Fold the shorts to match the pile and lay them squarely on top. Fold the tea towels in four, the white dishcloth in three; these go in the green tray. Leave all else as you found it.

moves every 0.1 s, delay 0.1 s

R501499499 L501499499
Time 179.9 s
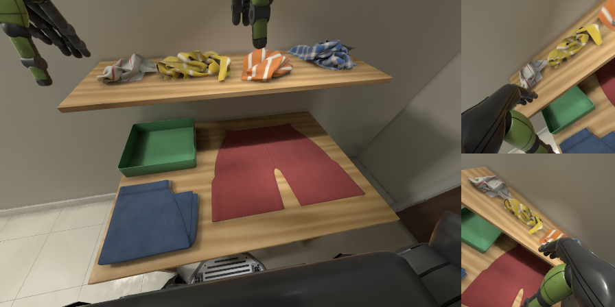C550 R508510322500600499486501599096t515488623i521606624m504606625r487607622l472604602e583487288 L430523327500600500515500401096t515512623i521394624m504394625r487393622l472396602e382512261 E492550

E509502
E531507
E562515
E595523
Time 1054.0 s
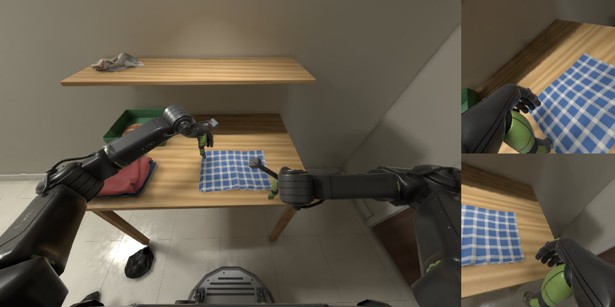C546 R541616326488599509558500582060t515509624i521584625m504585625r487585622l472587609e608568297 L476612372510599488479490403061t515491624i521416625m504415625r487415622l472413609e408576305 E500546

hold
hold
hold
hold
L501499498500500499500
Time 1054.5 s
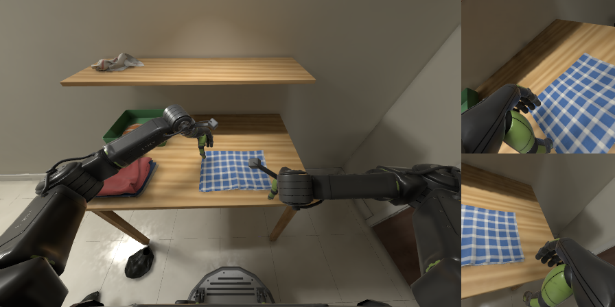C546 R541616326488599509558500582060t515509624i521584625m504585625r487585622l472587609e608568297 L476612372510599488479490403061t515491624i521416625m504415625r487415622l472413609e408576305 E500546

L504499496499499496500
L507499494497498494500
L510498492495498492500e499499500
L513498491494497489500e498498500
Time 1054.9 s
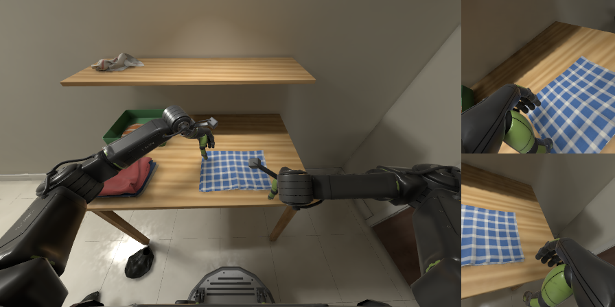C546 R541616326488599509558500582060t515509624i521584625m504585625r487585622l472587609e608568297 L479612369519597484480487403061t515491624i521416625m504415625r487415622l472413609e408576304 E500546

L514496489492495487500e497499499
L517495487490494484500e497500498
L519492486488493482500e497499498
L520490484486492481500e496499498
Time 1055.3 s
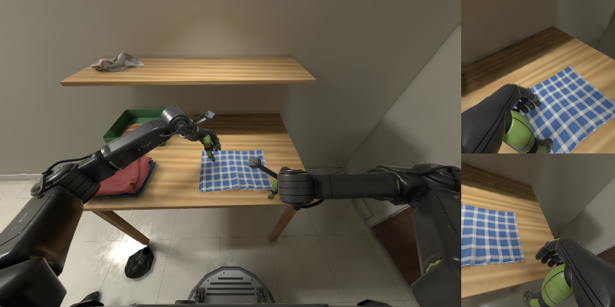C546 R541616326488599509557500582060t515509624i521584625m504585625r487585622l472587609e608568297 L488610364542586473485477404061t515491624i521416625m504415625r487415622l472413609e406576303 E500546

L521487484484491479500e495500497
L521484484481489477500e495500497
L520480484478488476500e495499497
L518476486476487476500e495499497
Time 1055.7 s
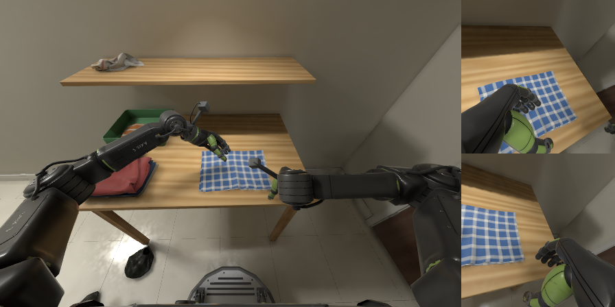C546 R541616326488599509557500582060t515509624i521584625m504585625r487585622l472587609e608568297 L499601357573556461488455412061t515491624i521416625m504415625r487415622l472413609e404576302 E500546

L516472489473486475500e494500496
L514470492470485474500e494500496
L510468495468485474500e493499495
L506466500465484474500e494500495
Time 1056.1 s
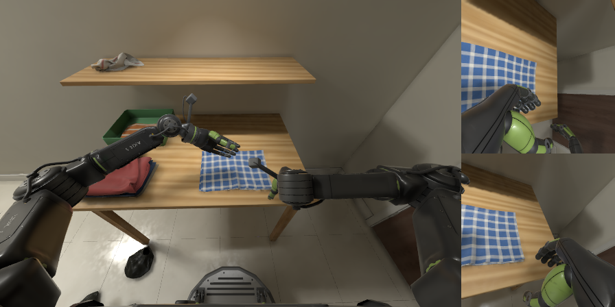C546 R541616326488599509557500582060t515509624i521584625m504585625r487585622l472587609e608568297 L506586354594505467482425436061t515491624i521416625m504415625r487415622l472413609e400575300 E500546

L501467505462484474500e494500495
L496469510460484474500e493499495
L492471514457484474500e493499495
L488475518455484474500e493500494
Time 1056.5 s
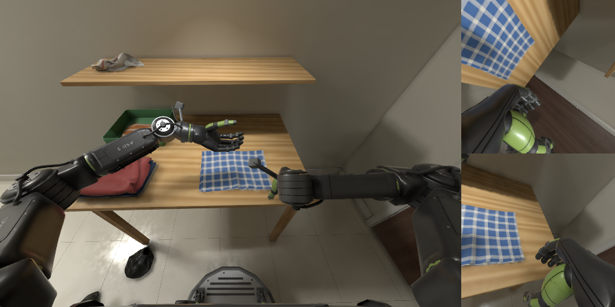C546 R541616326488599509558500582060t515509624i521584625m504585625r487585622l472587609e608568297 L504571360590457504459411482061t515491624i521416625m504415625r487415622l472413609e397574298 E500546

L484481522454485474500e493499494
L480489523453485473500e493499494
L477496524452485473500e493500494
L476502524451486474500e494501494
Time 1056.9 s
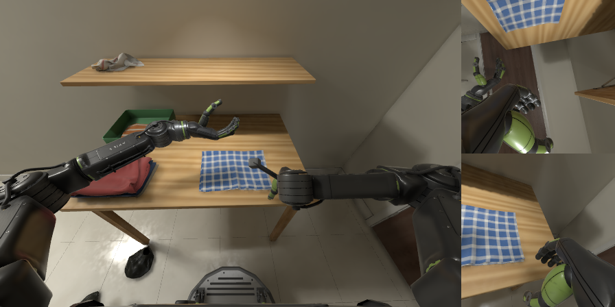C546 R541616326488599509557500582060t515509624i521584625m504585625r487585622l472587609e608568297 L495566372562449560425439525061t515491624i521416625m504415625r487415622l472413609e394574295 E500546

L475507524452486474500e495500495
L476511523453485473500e495497496
L477516521453484474500
L479519517454484475500
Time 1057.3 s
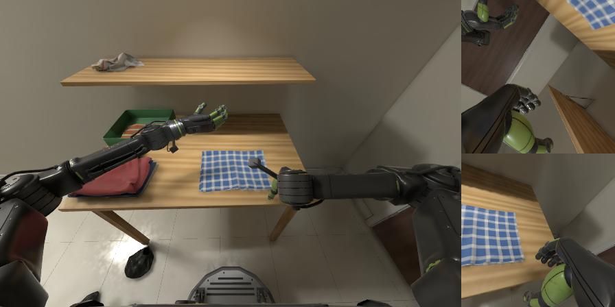C546 R541616326488599509557500582060t515509624i521584625m504585625r487585622l472587609e608568297 L483573385529490595404497529061t515491624i521416625m504415625r487415622l472413609e392572293 E500546

L481523512455483476500
L484525507456483478500
L489527500457483480500
L494529494458484482500
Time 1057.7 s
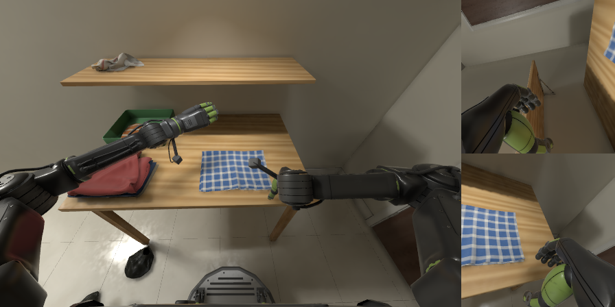C546 R541616326488599509558500582060t515509624i521584625m504585625r487585622l472587609e608568297 L475587388511549587408539490061t515491624i521416625m504415625r487415622l472413609e391571294 E500546

L500528488460485485500
L504526483462486487500
L507522481466487490500
L509518480470489493500
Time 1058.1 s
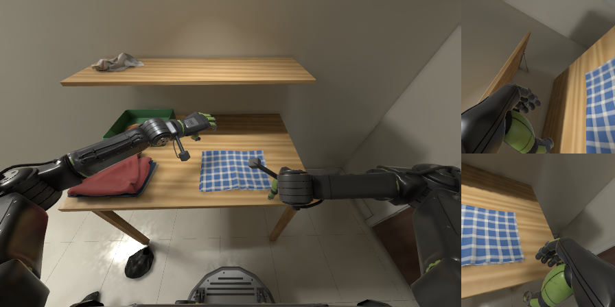C546 R541616326488599509557500582060t515509624i521584625m504585625r487585622l472587609e608568297 L476601380510587548424538447061t515491624i521416625m504415625r487415622l472413609e394570296 E500546

L510514479473490495500
L509512479475491496500
L508510479478492497500
L507507481482494499500
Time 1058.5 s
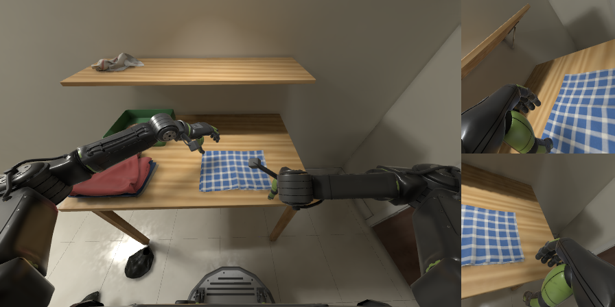C546 R541616326488599509557500582060t515509624i521584625m504585625r487585622l472587609e608568297 L480607370512598513436518426061t515491624i521416625m504415625r487415622l472413609e397570300 E500546

L506504483485495499500
L504503486487495500500
L503502489490497500500
L503501491493498500500
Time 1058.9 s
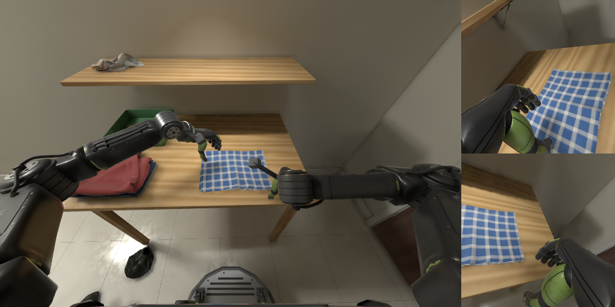C546 R541616326488599509557500582060t515509624i521584625m504585625r487585622l472587609e608568297 L482610363513599494441503419061t515491624i521416625m504415625r487415622l472413609e400569301 E500546

L501500494496499500500
hold
hold
hold
B506500500
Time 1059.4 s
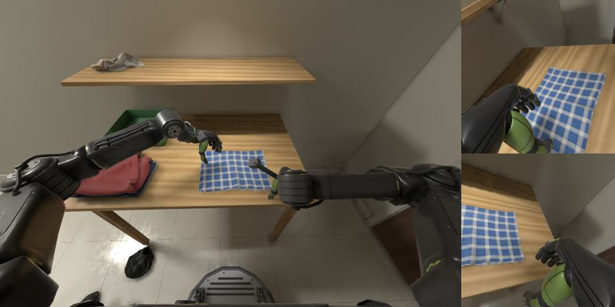C546 R541616326488599509557500582060t515509624i521584625m504585625r487585622l472587609e608568297 L482610362513599491442500419061t515491624i521416625m504415625r487415622l472413609e400569302 E500546

B517500499
B529500499
B539500499
B546500499
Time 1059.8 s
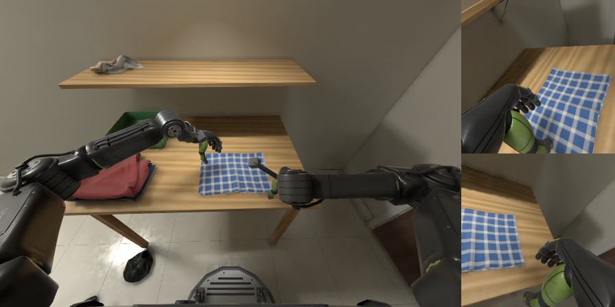C545 R541616327488599509558499582060t515509624i521584625m504585625r487585622l472587609e608568301 L482609363513599491442500419061t515491624i521416625m504415625r487415622l472413609e400569306 E500546

B548500499
B546500499
B540501498
L500497496 B531501499
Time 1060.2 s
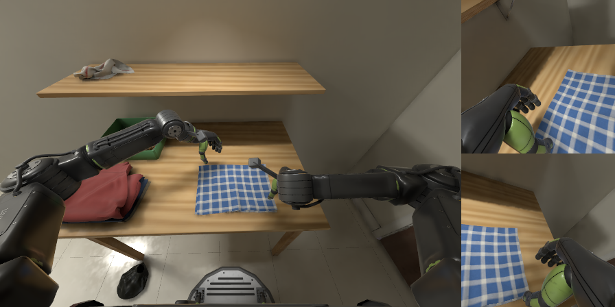C546 R541616326488599509557500582060t515509624i521584625m504585625r487585622l472587609e608568298 L482610361513599490442500419061t515491624i521416625m504415625r487415622l472413609e400569303 E500546

B519500500
hold
hold
hold
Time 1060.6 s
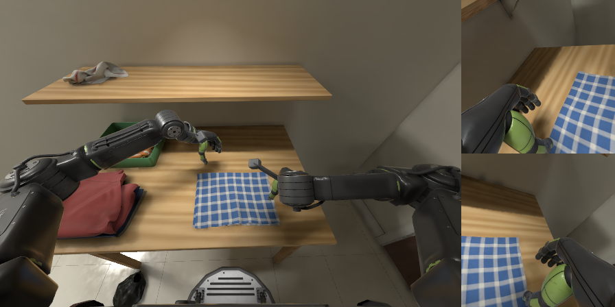C546 R541616325488599509557500582060t515509624i521584625m504585625r487585622l472587609e608568295 L482610361513599491442500419061t515491624i521416625m504415625r487415622l472413609e400569300 E500546

hold
hold
hold
hold
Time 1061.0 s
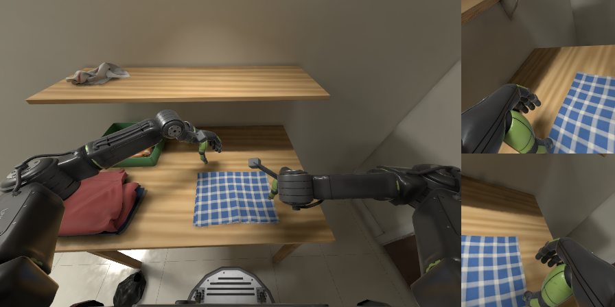C546 R541616326488599509558500582060t515509624i521584625m504585625r487585622l472587609e608568297 L482610362513599491442500419061t515491624i521416625m504415625r487415622l472413609e400569302 E500546

hold
R499499497500501500500 L500499498500501500500
R492500495500504500500e487498511 L503502499500504500500
R484501492500507500500e476497520 L507505499500507500500
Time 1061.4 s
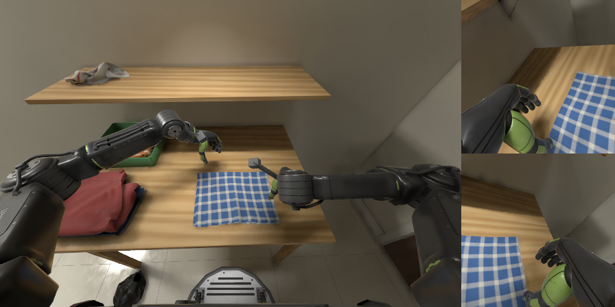C546 R540616326488599509559500581060t515509624i521584625m504585625r487585622l472587609e605568299 L482610362513599490441500420061t515491624i521416625m504415625r487415622l472413609e401569302 E500546

R480502490500509499500e469497524 L508507499500509500500
R479503490499511499500e466495524 L508508499500510499500
R480505490499511500500e464485523 L508508499500511499500
R480506489500511500500e462481522 L509509498500511500500
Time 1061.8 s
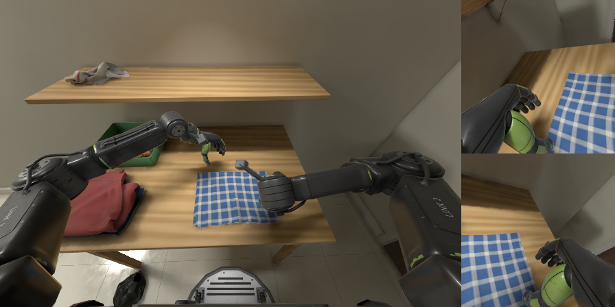C546 R532618322489599510570500571060t515509624i521584625m504585625r487585622l472587609e591565309 L486614362512599488430500429061t515491624i521416625m504415625r487415622l472413609e404571304 E500546

R480508489500512499500e459486519 L510512498500512500500
R480509490499513499500e460491515 L511514499500513500500
R480510492499514500500e463495511 L511514499501513500500
R480512492499514500500e466501508 L512515498501513499500
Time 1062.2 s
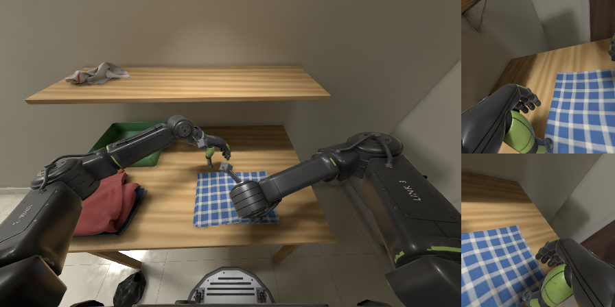C546 R523622318493599511582500557060t515509624i521584625m504585625r487585622l472587609e573560316 L490620361509599486417500444061t515491624i521416625m504415625r487415622l472413609e410575306 E500546

R481513493499513500500e468503505 L512516498500513499500
R482514494499513500500e471501504 L512517498500513500500
R485514496499514500500e474502502 L511517499500513500500
R486514498500513500500e480513499 L511517499500513500500
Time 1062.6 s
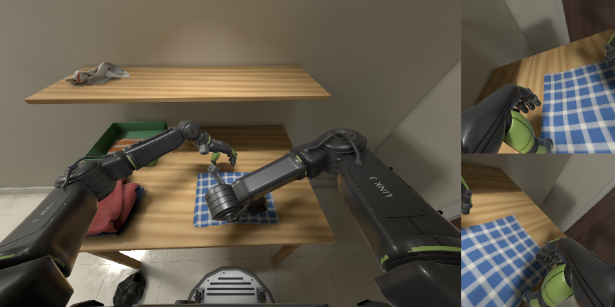C546 R514628316495599512592500538060t515509624i521584625m504585625r487585622l472587609e560561318 L496628361507599484408500462061t515491624i521416625m504415625r487415622l472413609e418579308 E500546

R487515499499512500500e485520497 L511517499501512500500
R489517499498511499500 L510518498501511499500
R491517500498510499500 L509517498500510499500
R492517500498510500500 L509517499500510500500
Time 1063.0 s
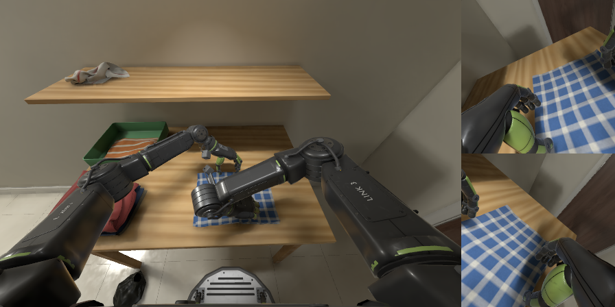C546 R509636315499600510598499521060t515509624i521584625m504585625r487585622l472587609e553569316 L500636360505598483402501479061t515491624i521416625m504415625r487415622l472413609e426583309 E500546

R493518500498510500500 L509517499501509500500
R494517500499508499500 L508516499501508499500
R497509500499505499500 L505509499500505499500
R500502500500502500500 L502502499500502500500
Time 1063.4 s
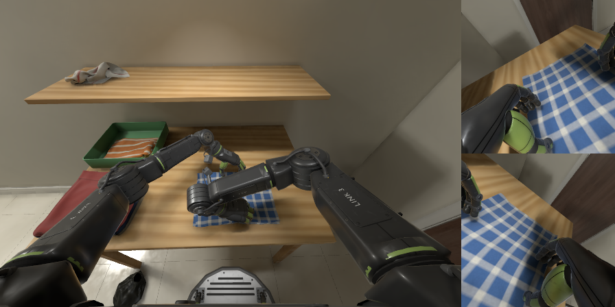C546 R506643316502600507600498507060t515509624i521584625m504585625r487585622l472587609e549574315 L503644360503598483400502492061t515491624i521416625m504415625r487415622l472413609e434585310 E500546

R500499499 L500498499
hold
R501499499 L500499499
R502500499 L500501499
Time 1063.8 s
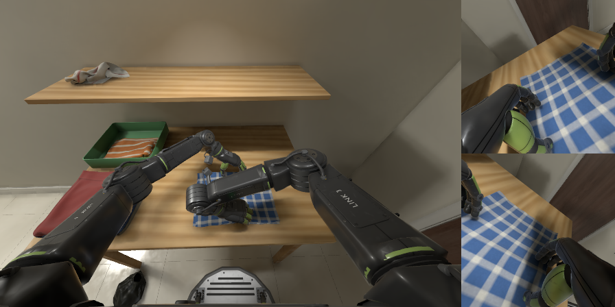C546 R506644316502600507600498506060t515509624i521584625m504585625r487585622l472587609e549574315 L503644360503598483400502493061t515491624i521416625m504415625r487415622l472413609e434585310 E500546

R503502500 L501503498
R503503500 L501503498
R503502500 L500503498
R503502499 L500503498
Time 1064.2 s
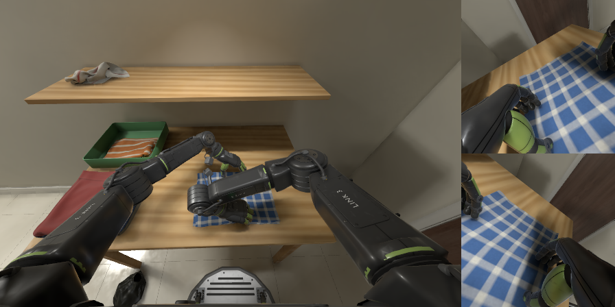C546 R507645316502600507600498507060t515509624i521584625m504585625r487585622l472587609e550575315 L503645360503598483400502493061t515491624i521416625m504415625r487415622l472413609e435586310 E500546

R502502499 L500503498
R500502500 L500504498t501499500
R500503500 L500504498
R500503500
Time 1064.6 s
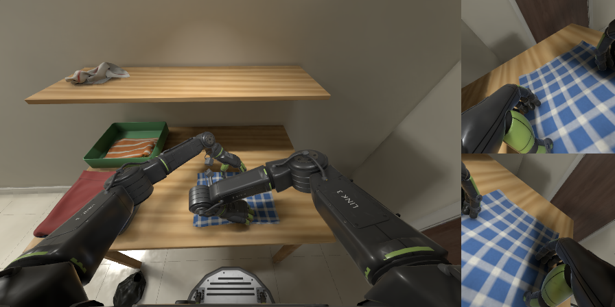C546 R507646316502600507600498507060t515509624i521584625m504585625r487585622l472587609e550575315 L503646360503599483400502493061t515492624i521416625m504415625r487415622l472413609e435586310 E500546

Rm499499501
Lt501498501
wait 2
Rm500499501
Rt501499501 Lt501498500
hold
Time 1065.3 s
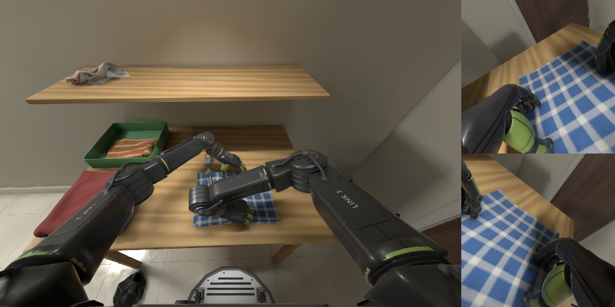C546 R507646317502600507600498507060t514509625i521584625m504585625r487585622l472587609e550575315 L503646361503599483400501493061t515491625i521416625m504415625r487415622l472413609e435586311 E500546

Rt501505501i500494501m500495501r500495500l500495500 Lt501495500i500506501m500505501r500505500l500505500
R500503499t501504500 Lt500495500i500506500m500505500
Rm500495500r500495500l500495500 Lr500505500l500505500
R500502499i500495500m500495500r500495500l500495500 Li500505500m500505500r500505500l500505500
Rt500504500i500494500m500495500r500495500l500495500 Lt500495500i500505500m500505500r500505500l500505500
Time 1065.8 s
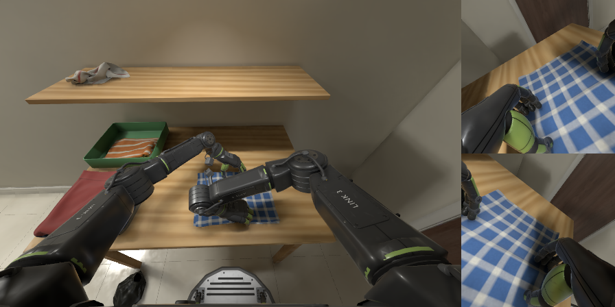C546 R507646317502600507600498507053t515511625i521578626m504581625r487579622l472580609e550575315 L503645361503599483400502493054t515490624i521422625m504420625r487421622l472420609e435586310 E500546

Ri500494500m500495500r500494499l500495500 Lm500505500r500505500l500505500
R501502499t500505500i500494500m500495500r500494499l500495500 Lt500495500i500505500m500505500r500505500l500505500
R501503499i500493499m500495500r500494500l500495500 Lt500495500i500505500m500505500r500505500l500505500
Rt500505499i500493499m500495500r500495500l500495500 Lt500494500m500505500r500505500l500505500
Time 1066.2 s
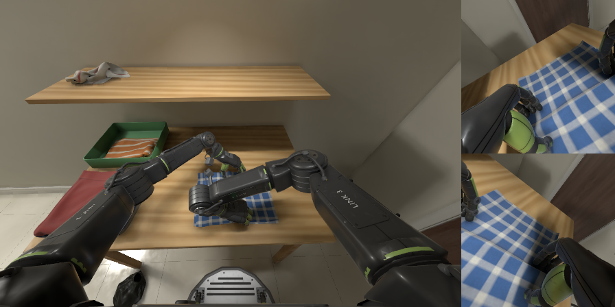C546 R507646317502600508600498507044t515513625i521570626m504576625r487571621l472574609e550575315 L503645360503599483400502493047t515489624i521429625m504425625r487427622l472426609e435586310 E500546

R501502499t500506500i500494500r500495500l500495500 Li500505500m500504500r500505500l500505500
Rt500506500m500496501r500495500l500495500 Lt500494500i500505500m500504500r500505500l500505500
Rt500506500i500496500m500496500r500495500l500495500 Lt499493500i500505500m500504500r500505500l500505500
R500503499t500506500i500494500m500496501r500495500l501495500 Li500505500m500504501r500505500l500505500
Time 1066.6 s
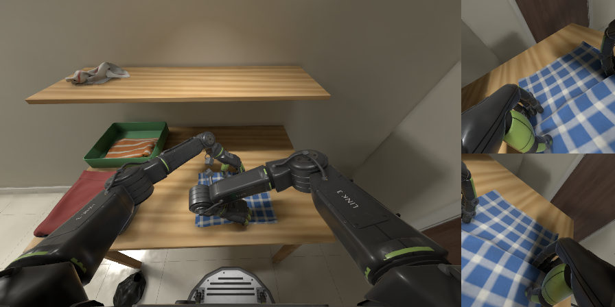C546 R507646316502600507600498507034t515518625i521564626m504572625r487565622l472567609e550575315 L503645360503599483400502493039t516486625i521435625m504430625r488432622l472432609e435586310 E500546

Rt500507500m500495500r500495500l501495500 Lt499493500i500505500m500504501r500505500l500505500
Ri500495500r500495500l500495500 Lt499493500i500505500m500504500r500505500l500505500
R501502499t500507500i500494500m500496501r500495500l500495500 Lt500493500i500505500m500505500r500505500l500505500
Rt500507500i500494500m500496501r500495500l500495500 Lt500492500i500505500m500505500r500506500l500506500
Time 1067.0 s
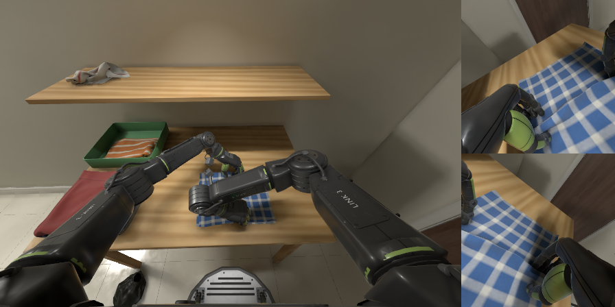C546 R507646317501600508600498507025t515522625i521558626m504567625r487560622l472562609e550575315 L503645360503599483400502493030t515482625i521440625m504435625r488438622l472438609e435586310 E500546

Rt500508499i500494499m500496500r500495500l500495500 Lt499492499i500505500m500504500r500506500l501506500
R501503499t500508499i500493499m500495500r500495500l500495500 L500504498t499491499i500505500m500505500r500506500l501506500
Rt500507499i500494499m500495500r500494500l500495500 Lt499492500i500506500r500506500l500506500
Rt500506500i500495499r500494500l500495500 Li500506499m500504500r500505500l500505500
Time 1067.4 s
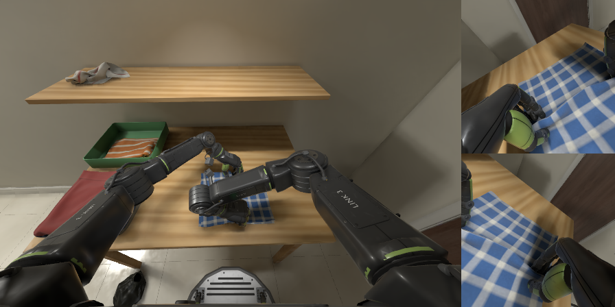C546 R507646316502600508600498507010t515530624i521550625m504560625r487553622l472555609e550575315 L503645360503599483400502493015t515473624i521446626m504441625r488446622l472446609e435586310 E500546

Rt500506500i500496499m500496501r500494500l500494500 Lt500493500i500506499m500504501r500505500l500505500
Rt500502500m500496501 Lt500492500i500505499m500504501r500506500
Rm500496500 Lt500492499m500505500
Rm500495500 Lt500491499m500505500
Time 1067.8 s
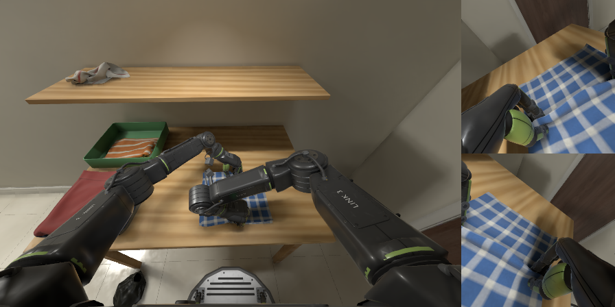C546 R507646317502600508600498507007t516530625i522549625m504556625r487547622l472549609e550575315 L504645360503599483400502493006t516469625i521451625m504446625r487451622l472451609e435586310 E500546

R500502499m500495500 Lt499496499m500505500
Lm500503500
Rm500495500 Lt500484496i499506498m500503499
R500503499m500495500 Lt502474491i498511495m500504497
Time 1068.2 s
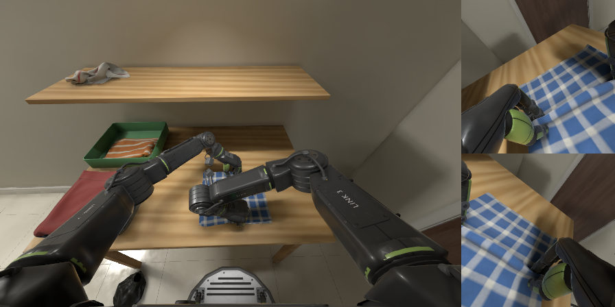C546 R507646316502600507600498507004t516530625i521548625m504551625r487547622l472549609e550575315 L504645360503599483400502493003t516468625i521451625m504449625r487453622l472451609e435586310 E500546

Rt499504499m500499500 L498504498t503466486i498516493m500507496
Rt500515496i499493497m500499499
R499502499t502526491i498488494m500496497
Rt503533487i497484492m501493496 L499504499t503468486i499517492
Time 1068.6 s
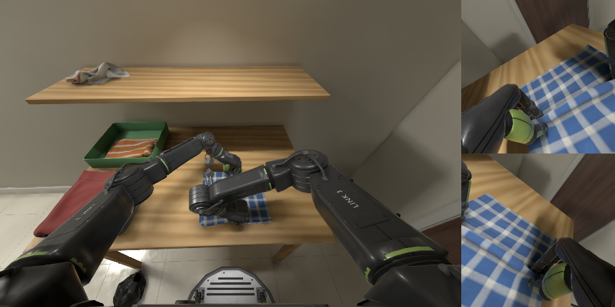C546 R507646317502600507600498507001t516533624i521548625m504550625r487547622l472549609e550575315 L503645360503598483400502493000t515466625i520451625m504450625r488453622l472451609e435586310 E500546

R500502499
hold
R501503499
hold
L499505498
hold
R501502499
L499504499
hold
R500503499
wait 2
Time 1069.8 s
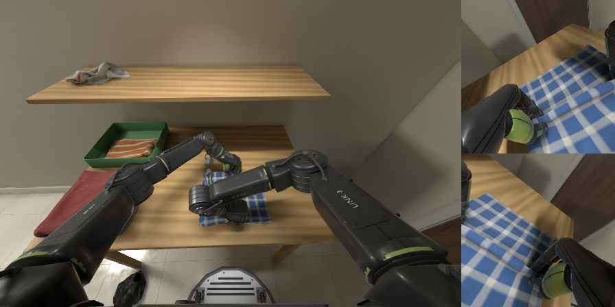C546 R507646316502600508600498507001t516534625i523549625m505551625r487548622l472549609e550575315 L503645360503599483400502493000t516465625i521450625m504450625r488453622l472451609e435586310 E500546

R501502499
hold
R501503499
hold
hold
hold
L499505498
hold
L499504499
hold
R501502499
hold
hold
R501503499
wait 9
R501498499500499501500 L499501498500499501500
R501494500e500490503 L499496498
R501490500e499485504 L500492499499499501500
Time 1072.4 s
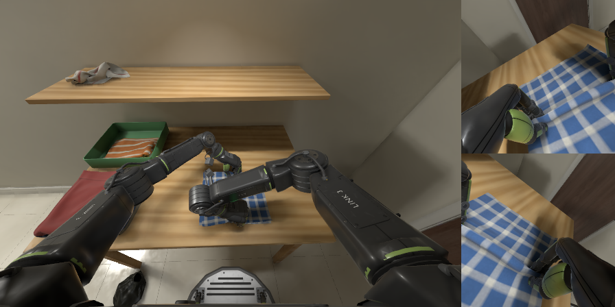C546 R507645316501600507600499507001t516534625i523549625m505551625r487548622l472549609e550573316 L503645360503599483400501493000t516465625i521450625m504450625r487453622l472451609e434586310 E500546

R500487498501499501500i496483492e499484504 L501488499499499501500
R500486498e499480505 L501486498500499501500
R500485499e497480504 L500486497500499501500
R500485498501499500500t502530487m500492496e498483503 L500485498
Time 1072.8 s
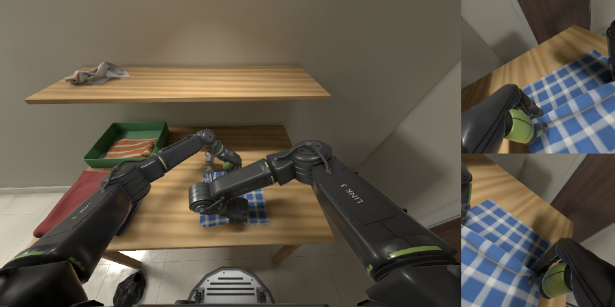C546 R507640316500600509600500508000t516534624i522549625m505550625r487548622l472549609e549565317 L503640360501598482400500491000t516465625i521450625m504450625r487453622l472451609e432583310 E500546

R499485498e497484502 L499484499
R499487498e499486502 L499486498
R499487499 L499487498
R499488498 L499489497
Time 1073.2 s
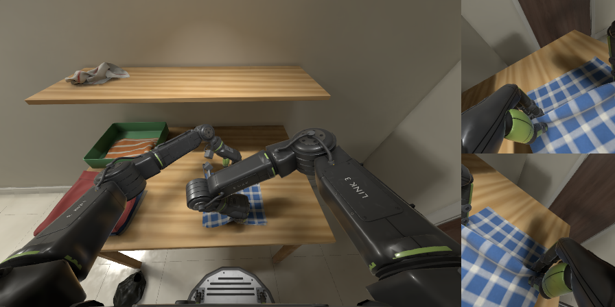C546 R507634316499600509600500509000t516534624i522549625m504550625r487548622l472549609e549559318 L503635359501598482400500491000t516465625i521451625m504450625r488453622l472451609e430581311 E500546

R499489498501500500500 L499488498
R500494498 L499493498
hold
hold
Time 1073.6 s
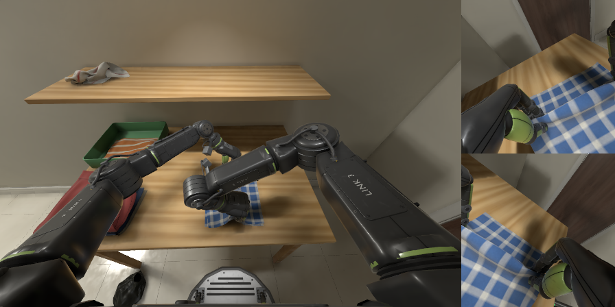C546 R506631315499599510600500509000t516534624i522549625m504550625r487548622l472549609e549558318 L502631359501598482400500491000t516465625i521451625m504450625r488453622l472451609e429580311 E500546

L501499499
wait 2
L501499499
R501499499
L501499499
hold
R501499500
hold
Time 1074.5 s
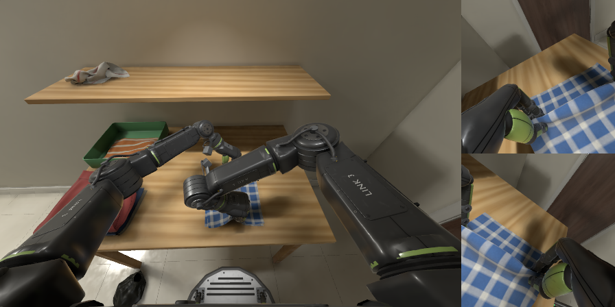C546 R507631316499600510600500509000t516534624i522549625m504550625r487548622l472549609e549558318 L502631359501598482400500491000t516465625i521451625m504450625r488453622l472451609e429580311 E500546

hold
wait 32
R502492498501498499500 L498491498501498499500
R503485498502496498500 L495484497501495498500
R502482499502495497500 L493481497501494497500
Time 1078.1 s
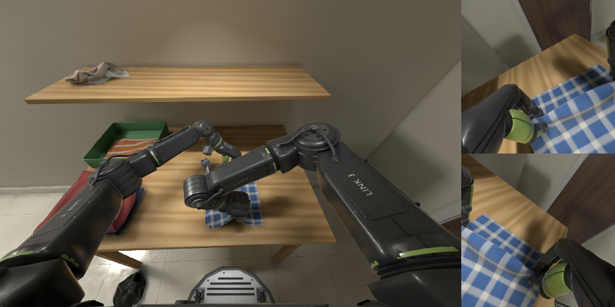C546 R507629315500599511599499511000t516534624i522549625m504550625r487548622l472549609e549556318 L502629358503599483401501489000t516465625i521451625m504450625r488453622l472451609e425580310 E500546

R501481499502494497500e499495500 L493481497501495496500
R501481499502494497500 L493481497501495496500
R503482500502494496500 L493482497501494497500
R502483500502493496500 L492482498501493497500
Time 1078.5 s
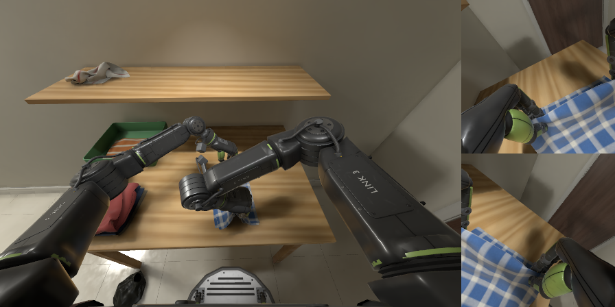C546 R508621316504599514598494520000t516534624i522549625m504550625r487548622l472549609e548552318 L499621358510598485402507480000t515465625i521451625m504450625r488453622l472451609e418579308 E500546

R501483499503493496500e493478499 L491482498501493496500
R501484499503493496500e492477498 L490484498501493496500
R501486500503493496500e491481497 L490486498502493496500
R500487500503493496500e492482497 L489487498502493495500
